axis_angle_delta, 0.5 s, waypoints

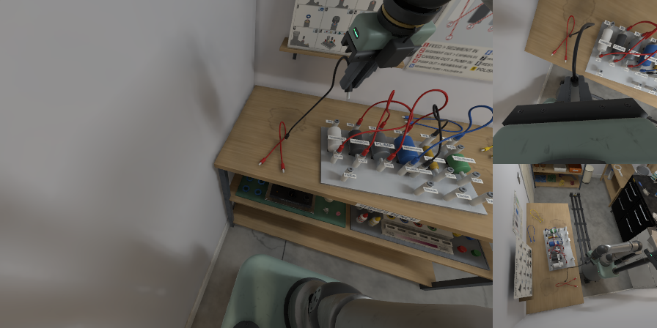R 420 88 1207, 27 14 -95, 48 -88 1, 14. Base. Camera 2 173 1422, 56 19 -80, 32 -95 0

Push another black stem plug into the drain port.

position: -4.3 -8.3 10.7; rotation: 0.25 -0.48 0.84 8.0; gripper: 0.0
base: 0.0 0.0 0.0
